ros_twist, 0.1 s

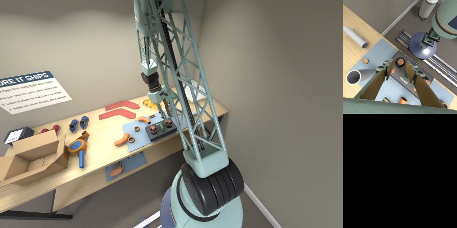R 524 -247 171, -35 -10 -93, -28 96 0, 48. Base. Camera 38 156 856, 51 -47 -72, -68 -73 0

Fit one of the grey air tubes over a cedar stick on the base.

twist: {linear: {x: 0.149, y: -0.087, z: 0.155}, angular: {x: -0.01, y: -0.03, z: 0.34}}
gripper: {position: 0.069}
cmd_vel: {linear: {x: 0.000, y: 0.000}, angular: {z: 0.00}}
